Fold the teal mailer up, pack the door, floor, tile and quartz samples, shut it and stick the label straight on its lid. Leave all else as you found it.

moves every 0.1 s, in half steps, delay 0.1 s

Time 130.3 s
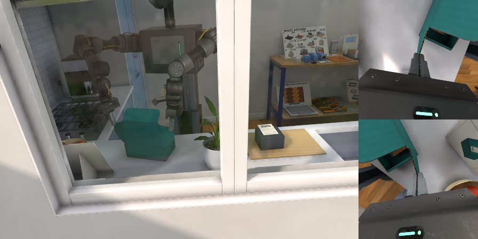C526 R402650557513598488435500424002e363555613 L477650530483599500504501600002e540553554

R517498517500548500500 L498500529502448501500
R518498515502548501500 L495500528502448501500
R520498515502548501500 L493500527502450501500
R523500514500550500500 L491502526500450500500
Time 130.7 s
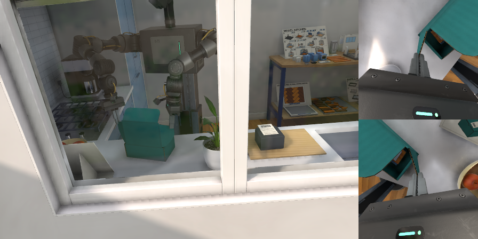C526 R406650560509598484413499450002e363556612 L476650536483598493467501595002e542555554

R523500512500550500500 L489500526500448500500
R525498509500548500500 L485500524500448500500
R525498507502548501500 L483502524502448501500e472498501
R526500505500548500500 L482502521502448501500e468500501
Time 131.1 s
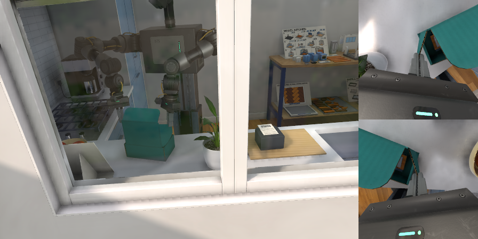C526 R411650562503598481402499483002e367558610 L474650541487598487436501576002e537556554

R525500502501548498500 L480500521500448500500
R525500500501548498500 L477500517500448500500
R526498498501548498500 L476500515500448500500
R525498496500548500500 L475502512499448502500
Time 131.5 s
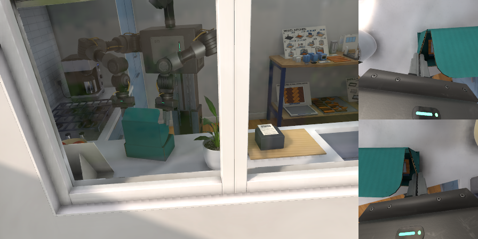C526 R416650562497598481402500517002e373559605 L469650544492598484412501547002e529557554

R523500495498544499500 L477502511497452503500
R518504504491528501500e523500489 L487506512490470505500
R512510515482510504500e515490495 L500512517482490509500
R508516524474502508500e517484495 L507518524473498510500
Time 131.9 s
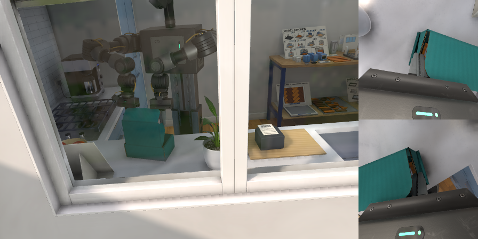C526 R420651562491597478409501541002e378559603 L466651547495597477402500522002e524559555

R510520527471500511500 L510522527470500508500
R508522526471500511500 L510526527469500510500e469518504
R507524524471500511500 L508526524471500511500e457510508
R505524521473500510500e553514481 L505526521473500510500e445502512
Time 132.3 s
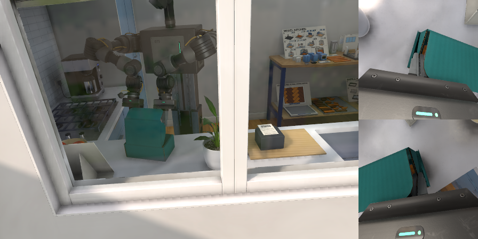C526 R422655567484589457409503541002e384561600 L467655552488589457403497522002e519561556

R507522517478500507500e565504478 L506524519476500507500e441508517
R505518515481500506500e568500481 L505520515481500506500e439512517
R506516513483500505514e563506484 L506518513483500505500e445516519
L504512508e466510512
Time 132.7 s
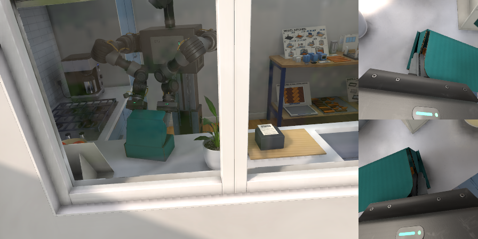C526 R423660570479579443409505540002e398562596 L468660555482579442403495523002e506564560

hold
R499500502502500501500 L499502502500500500500
R501500504
R504498514505490504500 L499502502
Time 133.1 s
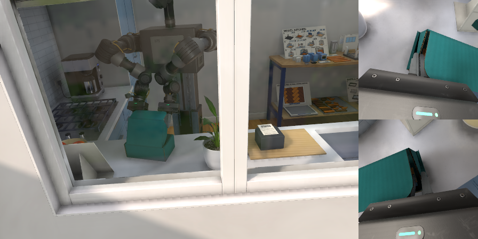C526 R423661571478578441409505540016e399562596 L469660556482577439403495523002e504564560

R504496525511482506500
R500496530516486503500
R494494530518494498500
R471494528524498493500 L499504502500500500500
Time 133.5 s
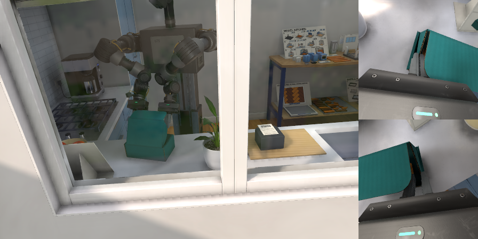C526 R424660576481582446405500532016e395560597 L469660556482577439403495523002e504564561

R450492527527504490540 L501506504497500501500e478498509
R446478515527524482540 L501508504495500502500e465496515
R456458504530544475540 L501508504495500502500e468500514
R467446497531556471540 Le482500509
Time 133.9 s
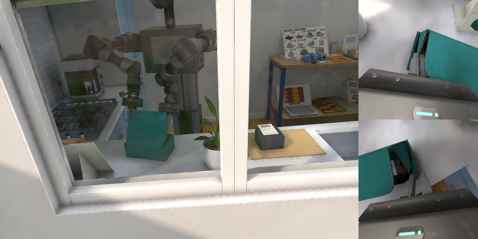C526 R415657580486592463409503542026e376553605 L469661556481575436403495523002e498564563

R477446494531560473537 L502504501500500500500
R489454490530560475500
R501460485529560478500
R521468478528564487500
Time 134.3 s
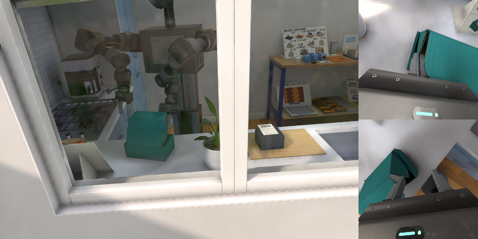C526 R411646579494599488436506576070e368547611 L469662556480574436403495524002e497564564

R540476470527566495500e558498467
R562484462526566498500e581504456
R571488461525566500500e594504456
R575490463525566500500e599504460
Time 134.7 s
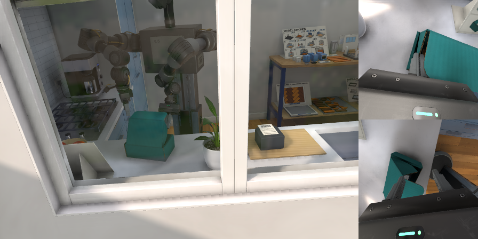C526 R420642572499600509478491597070e382547603 L469662556480574436403495523002e497564564

R573490462525566500500e599512465
R568490462523560500500e592514473
R558492467520552498500e579512481
R537496479511532500500e548510489
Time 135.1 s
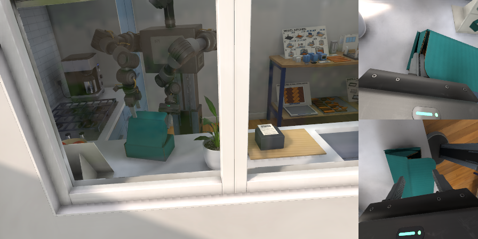C526 R434639564507596525522474594070e402550597 L469662556480574435403495523002e497564564

hold
hold
hold
hold
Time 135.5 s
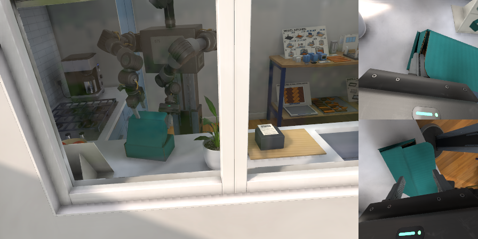C526 R437639562509596528531471591070e404551597 L469662556480574436403495523002e497564564

hold
R501500498
hold
hold
